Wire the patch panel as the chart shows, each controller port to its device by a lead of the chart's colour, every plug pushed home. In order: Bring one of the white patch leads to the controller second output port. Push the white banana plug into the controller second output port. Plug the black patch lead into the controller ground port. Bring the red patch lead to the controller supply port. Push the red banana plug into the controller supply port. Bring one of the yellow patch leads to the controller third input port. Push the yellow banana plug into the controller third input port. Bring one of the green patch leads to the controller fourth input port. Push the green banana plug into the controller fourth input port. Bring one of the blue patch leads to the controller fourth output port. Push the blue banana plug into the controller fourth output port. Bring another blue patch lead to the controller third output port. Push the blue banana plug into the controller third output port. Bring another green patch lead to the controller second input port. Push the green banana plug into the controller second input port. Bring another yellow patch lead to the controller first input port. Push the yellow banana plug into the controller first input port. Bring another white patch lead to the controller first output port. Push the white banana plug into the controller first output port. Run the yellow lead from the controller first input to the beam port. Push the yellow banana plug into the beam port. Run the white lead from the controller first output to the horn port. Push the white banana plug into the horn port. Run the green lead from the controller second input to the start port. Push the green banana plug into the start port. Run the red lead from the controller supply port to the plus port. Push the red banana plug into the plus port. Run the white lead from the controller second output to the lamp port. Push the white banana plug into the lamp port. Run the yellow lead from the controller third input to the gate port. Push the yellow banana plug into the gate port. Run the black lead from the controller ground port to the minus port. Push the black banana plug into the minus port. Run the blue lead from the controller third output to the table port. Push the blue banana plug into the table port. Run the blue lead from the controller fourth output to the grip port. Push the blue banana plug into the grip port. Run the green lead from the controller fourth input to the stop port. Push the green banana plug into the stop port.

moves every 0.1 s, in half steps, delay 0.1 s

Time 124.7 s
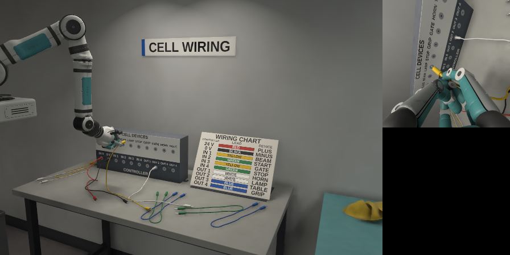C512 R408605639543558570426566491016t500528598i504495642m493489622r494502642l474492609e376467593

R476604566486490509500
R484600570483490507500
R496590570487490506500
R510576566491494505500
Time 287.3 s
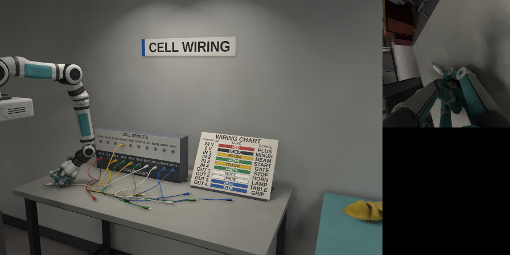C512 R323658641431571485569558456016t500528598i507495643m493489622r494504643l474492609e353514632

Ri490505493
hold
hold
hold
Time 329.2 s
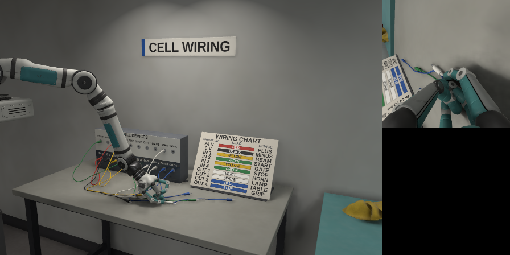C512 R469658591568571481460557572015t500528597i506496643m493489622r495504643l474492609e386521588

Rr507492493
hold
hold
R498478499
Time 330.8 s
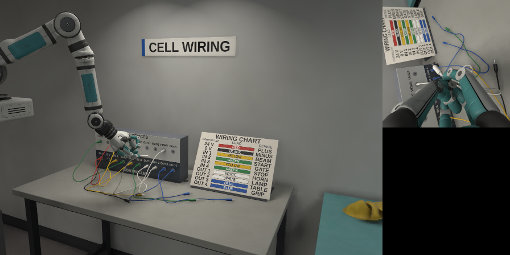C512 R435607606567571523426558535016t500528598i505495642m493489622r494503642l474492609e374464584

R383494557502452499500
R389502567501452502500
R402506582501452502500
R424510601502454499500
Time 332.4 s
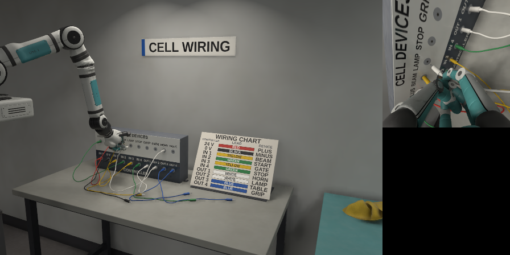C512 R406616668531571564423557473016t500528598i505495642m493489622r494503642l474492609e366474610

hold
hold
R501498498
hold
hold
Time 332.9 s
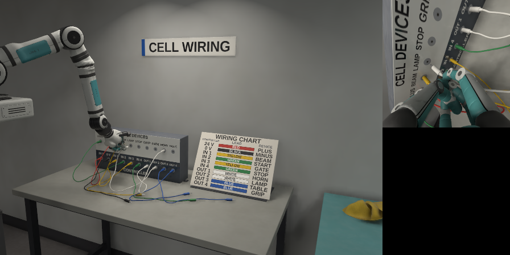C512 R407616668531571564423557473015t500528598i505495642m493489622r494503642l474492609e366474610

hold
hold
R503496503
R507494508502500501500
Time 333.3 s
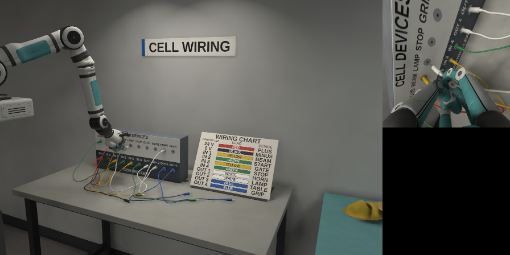C512 R407616668531571564423557473016t500528598i505495642m493489622r494503642l474492609e366474610

R506496506
hold
hold
hold
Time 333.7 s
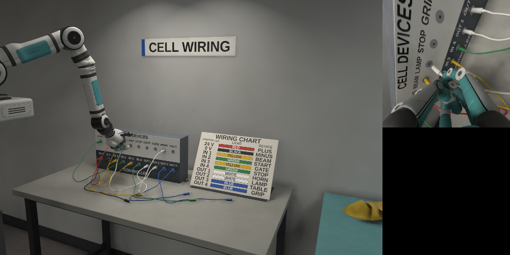C512 R408616669530571564422557474015t500528597i505495642m493489622r494503642l474492609e366474610

hold
R499498502
R500498506
R502498508
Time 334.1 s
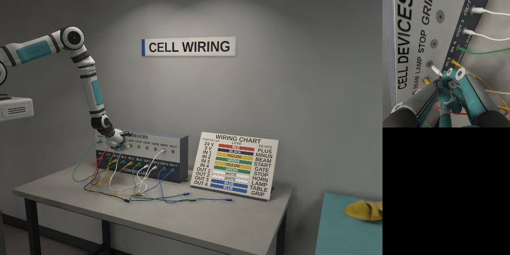C512 R408616670530570564422557474016t500528598i505495642m493489622r494503642l474492609e366474610

R502498506
R499498504
R498498507
R502496512
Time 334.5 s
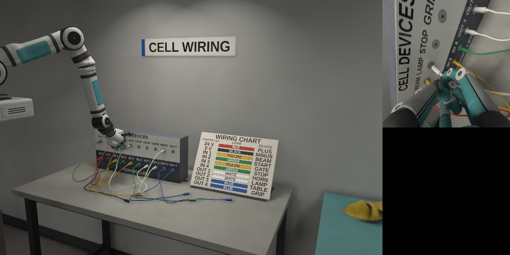C512 R408616672530571564422557474015t500528597i505495642m493489622r495503642l474492609e365475611

R507494515
R509492516
R507492515
R507492515r506491492
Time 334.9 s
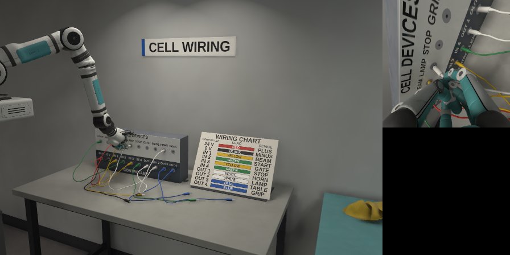C512 R409615674530571564422557474015t500528598i506497642m493489622r496504642l474492609e365475612

R509494514
R509496516r506490492
R507496515i490502493
R506496513i489502493
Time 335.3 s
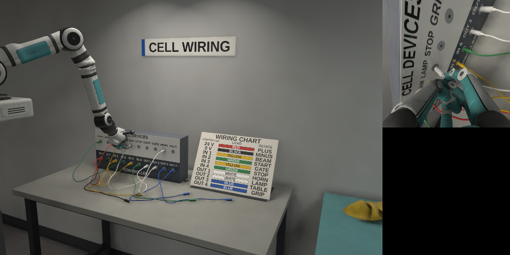C512 R410616675530571564422556473015t500528598i508499643m493489622r498505642l474492609e365475612

Ri488502492r505489492
Ri488503492
R503496503r506490492
R498498494
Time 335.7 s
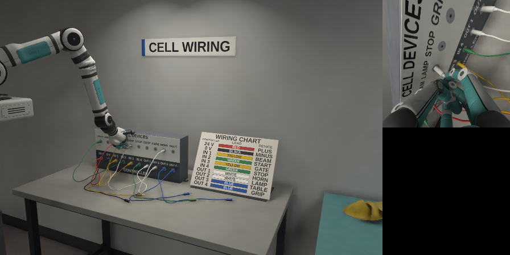C512 R410616676530571564422557473015t500528598i508499643m493489622r498505641l474492609e365476612

R496500487
R496500489
hold
hold
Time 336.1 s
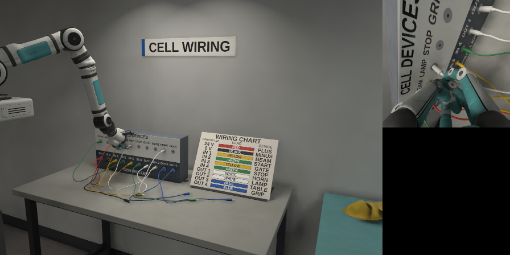C512 R409616674530571564422557474014t500528599i507496643m493489621r497502641l474492609e365475612

hold
hold
hold
R499498496
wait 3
Ri507500504r496509506
Rr495510506
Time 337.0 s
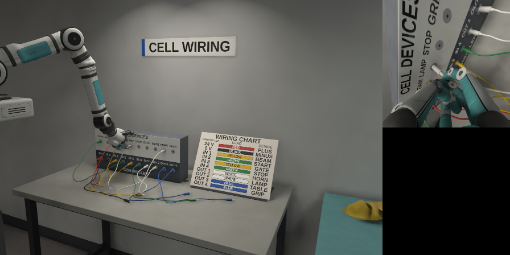C512 R409616674530570564422557474014t500528599i507496643m493489621r496502641l474492609e365475612

hold
Rr497506503
hold
hold
hold
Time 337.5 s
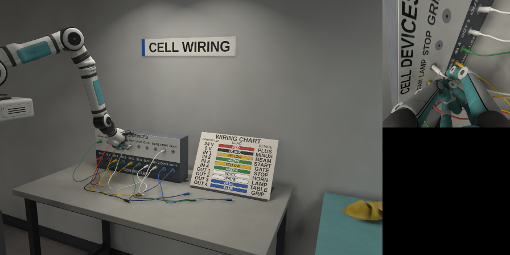C512 R409616674530570564422557474021t500528598i513496647m493489622r492511647l474492609e365475612

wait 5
R498498501
hold
hold
hold
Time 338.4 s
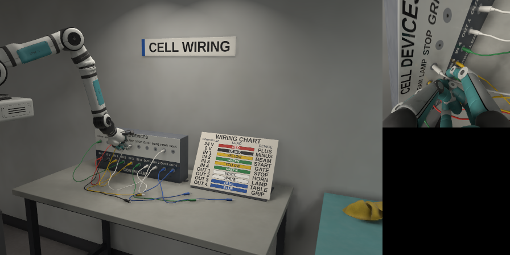C512 R409616674530570564422557474021t500528598i513496647m493489622r492511647l474492609e365475612

R495476485
R493456469500502500500
R500450437500516500500
R510458409500532500500
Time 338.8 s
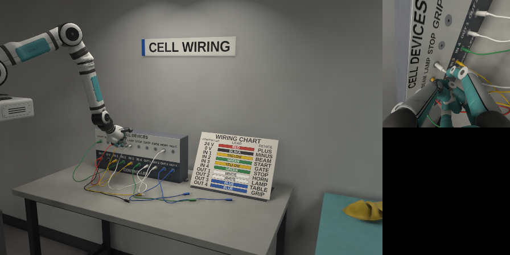C512 R409609667533570563421557478021t500528598i513496647m493489621r492511647l474492609e364468608

R519472390500546500500
R524488380500554500500
R525504377499562498500
R526522381498566499500
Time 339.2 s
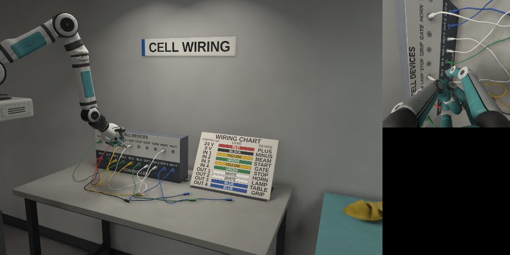C512 R413605645551570549418557505021t500529598i513496647m493489622r492511647l474492609e363462602

R522554395498568501500
R519584411498568501500
R514604431498564499500
R511614446498558499500
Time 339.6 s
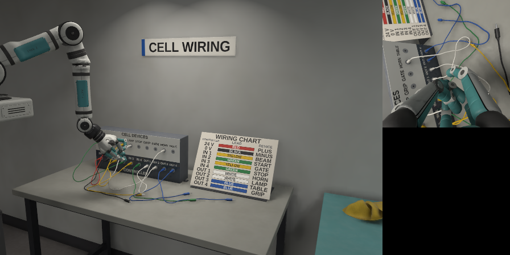C512 R419619623568571519429556543021t500528598i513496647m493489622r492511647l474492609e368470604

R506612458499546498500
R505602469499534498500
R500582481500518500500
R498558492
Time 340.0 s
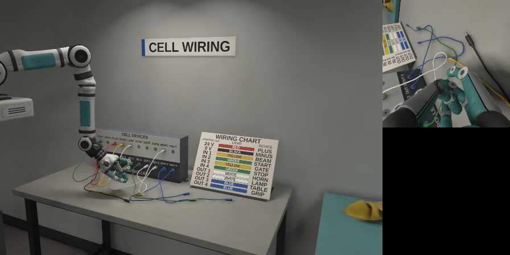C512 R421644614571571497446557562021t500528598i513496647m493489622r492511647l474492609e372498613

R499530496
hold
hold
hold
hold
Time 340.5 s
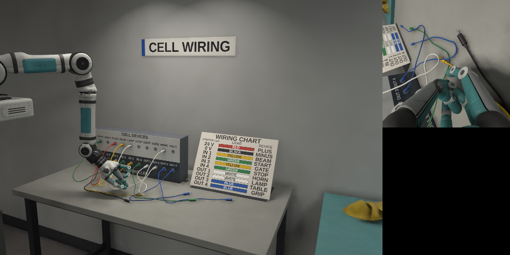C512 R421648614571571497446557562021t500528598i513496647m493489622r492511647l474492609e373502613

R505512494
R509526489498498501500
R510540484498496501500
R508546485500496500500
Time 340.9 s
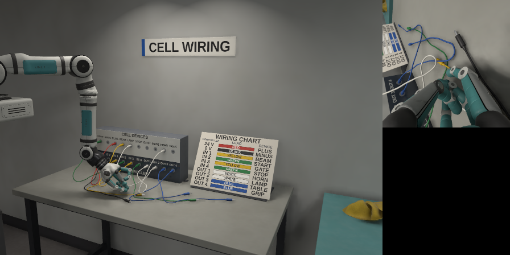C512 R422651613571571497445557561021t500528597i513496647m493489622r492511647l474492609e374504612

R503538491
R501520498
R499512498i505503502r501505502
Ri509507503r503511504
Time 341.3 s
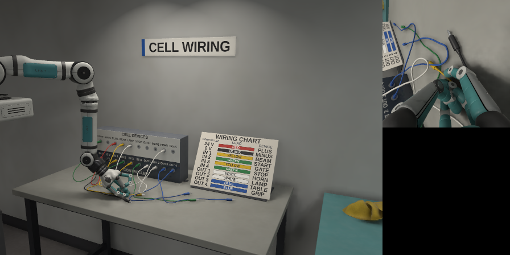C512 R423658611571570498445558560019t500528598i509492645m493489622r490506645l474492609e375512610

Ri512507504r503513505
Ri515506505r502515505
Ri497511498r511500498
Ri489510492r512493492
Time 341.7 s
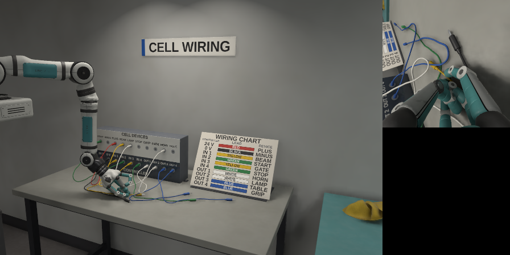C512 R423657611571570498445558560019t500528598i510493645m493489622r491507645l474492609e375512610

hold
Ri496506496r506497496
hold
Ri498506498r505499498
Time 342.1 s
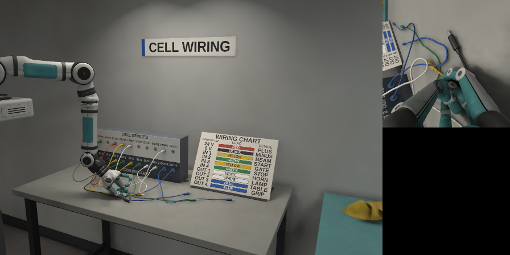C512 R423658611571571498445557560015t500528598i505495642m493489622r495503642l474492609e375512610

Ri499505498
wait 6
R497502497
R489496499
R477490501
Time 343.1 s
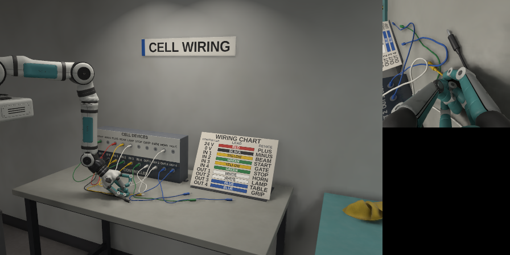C512 R423658611571571498444557560015t500528598i505495642m493489622r495503642l474492609e375512610

R463488503i496506496r506497497
R451492503i495505496r506496495
R445496504
R447500504
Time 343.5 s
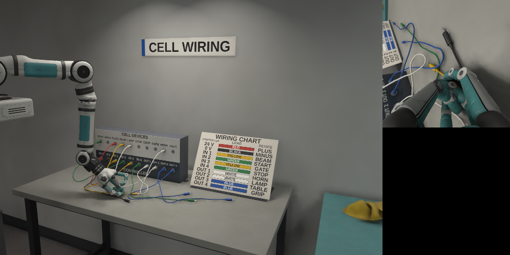C512 R416657612570571498444557560015t500528598i507497642m493489622r497505642l474492609e373510614

R457500503
R469500501
hold
R496500499
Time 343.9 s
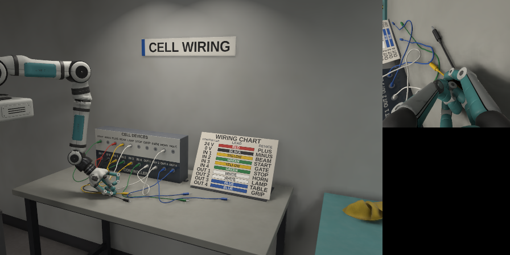C512 R406657613571571498444557560015t500528598i507497642m493489622r497505642l474492609e368511620

hold
hold
hold
hold
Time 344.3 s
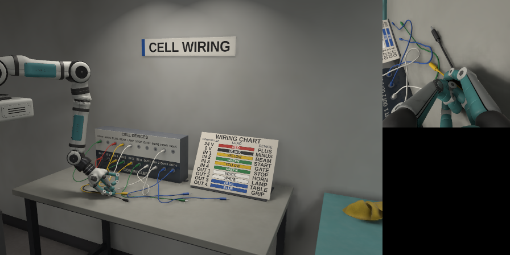C512 R406657613571571498444557560015t500528599i507497642m493489621r497505642l474492609e368511620

Ri506499504r495507505
hold
Ri506499504
Ri506499503r496505503
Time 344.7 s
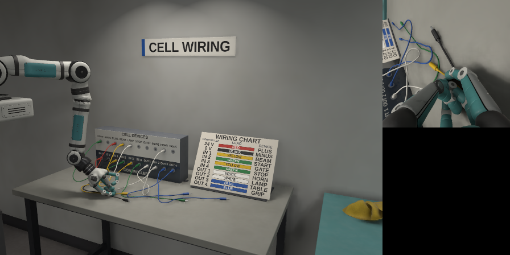C512 R406657613571571498444557560018t500528598i510497644m493489622r494508644l474492609e368511620

Ri508498504r495508504
Ri511498505r495510505
Ri512499505r495512505
Ri512500505r497512505
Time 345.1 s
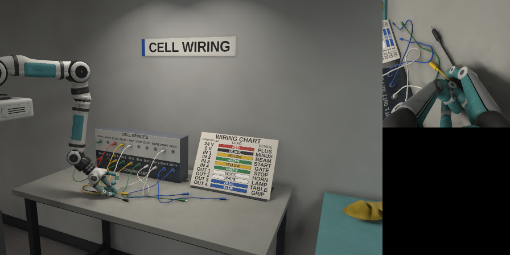C512 R406657613571571498445557560021t500528598i512495646m493489622r491510646l474492609e368511620

Ri511502504r499512504
hold
hold
R507502502500504500500
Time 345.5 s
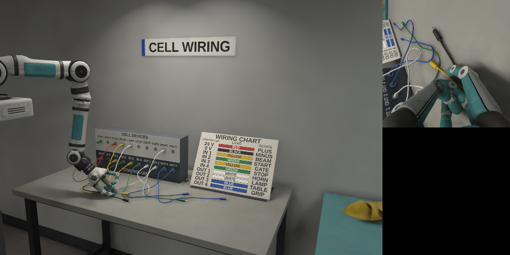C512 R406656613571570498445558560022t500528598i515494647m493489622r490512647l474492609e367511620

R517502507500508500500
R525504507
R527508500
R524510497
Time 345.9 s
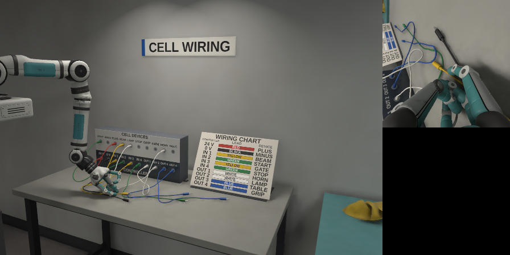C512 R409656615571570495447558562023t500528598i518494648m493489622r491514648l474492609e367510620

R518512497i495502498r501496499
R511512496i491504496r502494498
R507512496i490506495r504493497
Ri492507495r505496497
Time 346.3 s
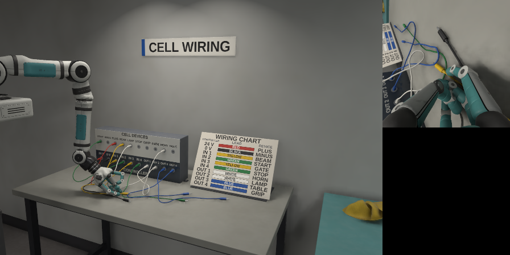C512 R413657615571570495447558562020t500528597i511494646m493489622r491508646l474492609e369511618

Ri499507498r505502499
Ri506506502r505508502
hold
hold
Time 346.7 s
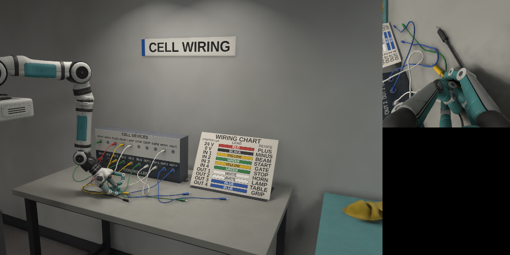C512 R413657615571570495447558562018t500528598i507497643m493489622r493507644l474492609e369512618

Ri510496505r497508503
Ri513495506r495511505
Ri513494506r496512505
Ri514496506r496515506
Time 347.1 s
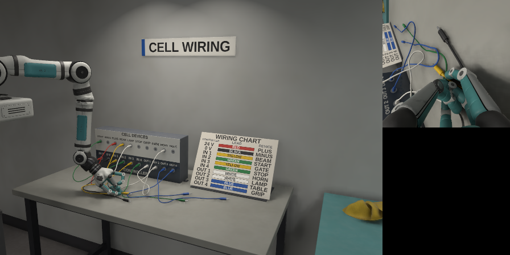C512 R413657615571570495447558562019t500528598i510495645m493489622r492508645l474492609e369511618

Ri515500506r498516506
Ri497507500r507500500
Ri488509492r511491492
hold
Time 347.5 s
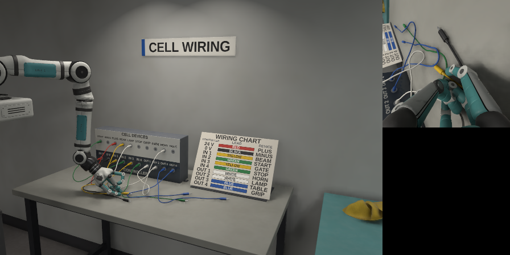C512 R413657615571570495447558562020t500528598i513492647m493489622r491509646l474492609e369511618

Ri494505495r506495494
Ri498503498r503498498
Ri498502499
Rr502498498
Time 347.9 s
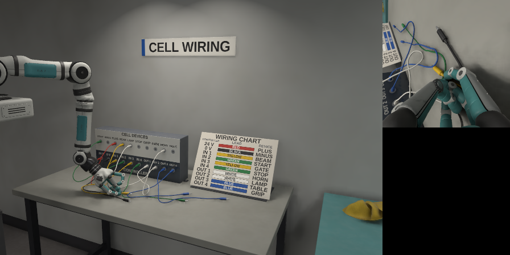C512 R413658615571570495447558562016t500528599i507495644m493489621r496505643l474492609e369512618

hold
hold
Ri496504497r503497497
Ri494505496
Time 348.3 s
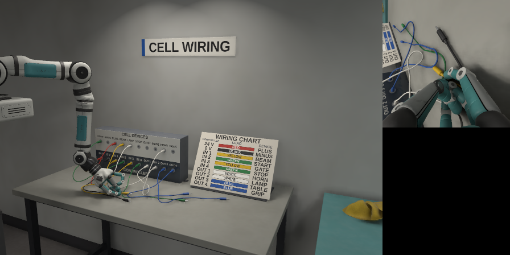C512 R413658614571570495447558562016t500528598i507495644m493489622r495505643l474492609e369512618

Ri493506495
Ri492506494
R498498499i492507494r504497497
R489484497i491507493r506496496
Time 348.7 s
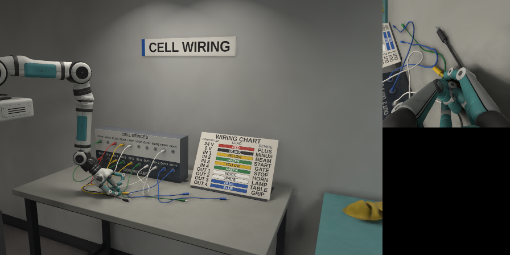C512 R413658614571570495447558562017t500528599i506495643m493489621r495505642l474492609e369512618

R478466496r507495495
R470440497500490500500
R466418498500480500500
R480398502500468500500
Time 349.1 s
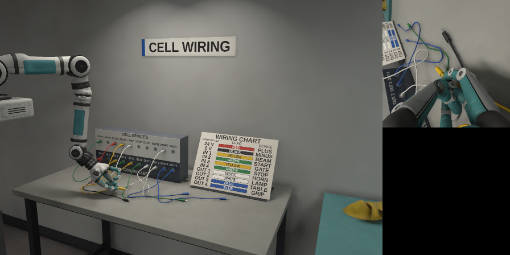C512 R407646614571571500442558558016t500528598i507496643m493489622r495506642l474492609e368500619

R495384506500456500500
R514378510500448500500
R528382517500446500500
R544390526500442500500
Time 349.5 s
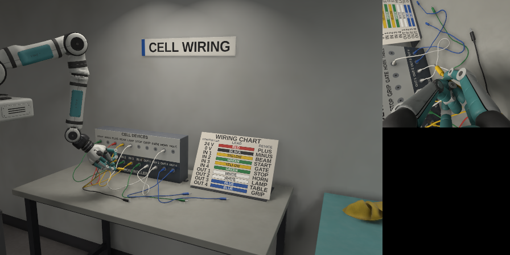C512 R408623617567571522427558538016t500528598i507496643m493489622r495506642l474492609e370481609

R557402537502440501500
R570434545502444501500
R581466553500448500500
R586492555500452500500
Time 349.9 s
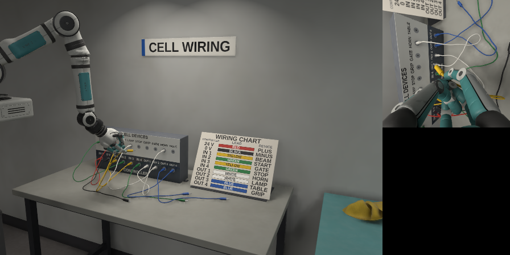C512 R420606627553571547418557505016t500528597i507497643m493489622r495506642l474492609e370462591

R586508555500458500500
R582520556500462500500
R571532560500468500500
R554540559500476500500
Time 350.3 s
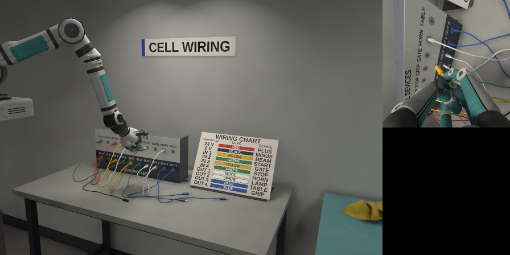C512 R439610642534571561421557478016t500528598i507497643m493489622r495506642l474492609e378473588

R535534552
R520522538
R506510519
hold
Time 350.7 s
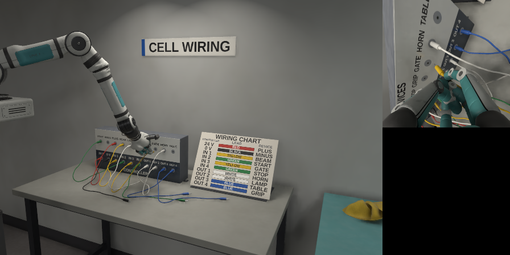C512 R445616650531571563422557474016t500528597i507497643m493489622r495506642l474492609e380482591

hold
hold
hold
Ri488505491r508490491
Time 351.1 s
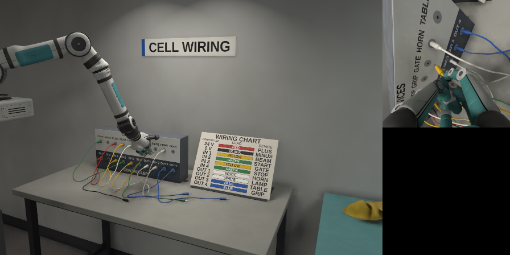C512 R445616650531571563422557474016t500528598i507497643m493489622r495506642l474492609e380482592

hold
hold
Rr509491491
Ri489506491
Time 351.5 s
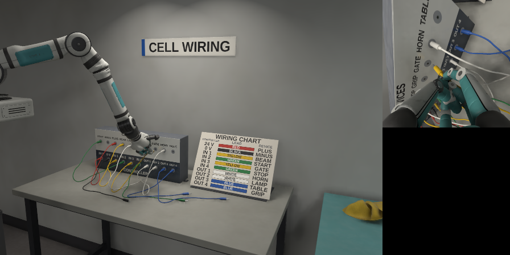C512 R445616650531571563422557474016t500528598i505495642m493489622r495504641l474492609e380482592

hold
hold
Rr509492491
hold
